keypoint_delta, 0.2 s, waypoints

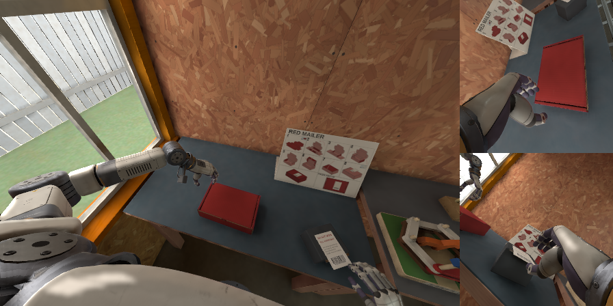R 408 643 64, -19 53 83, -12 -85 51, 42, tips 15 19 124, 21 75 125, 4 75 125, -13 75 122, -28 78 110. L -111 596 390, -9 100 -2, -96 -9 -27, 52, tips 15 -13 124, 21 -80 126, 4 -80 125, -13 -81 122, -27 -83 109. Camera 748, 0 72 70, 100 0 0

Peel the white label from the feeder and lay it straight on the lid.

R495519526500495503502507496t500505500i500497500m500497500r500497500l500497499 L501500500496500499504500502t500500500i500500500m500500500r500500500l500501500
